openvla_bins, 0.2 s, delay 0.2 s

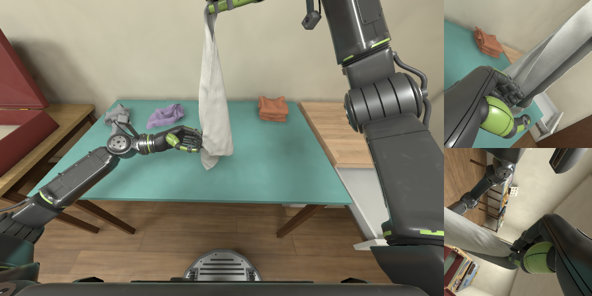R -13 -253 259, -93 6 36, -21 72 -66, 0, tips 17 43 125, 20 53 126, 4 46 125, -12 47 122, -27 49 109. L -72 -11 463, 91 38 -15, -39 68 -62, 26, tips 15 -26 124, 21 -68 125, 4 -67 125, -12 -68 122, -28 -70 109. Base. Head 0 48. Camera 1370, 0 -67 -74

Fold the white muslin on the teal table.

128 128 128 128 128 128 0 128 128 128 128 128 128 128 128 128 128 128 128 128 128 128 129 129 127 128 118 117 71 128 128 128 128 128 128 128 128 128 128 128 128 128 128 128 128 128 128 128 128
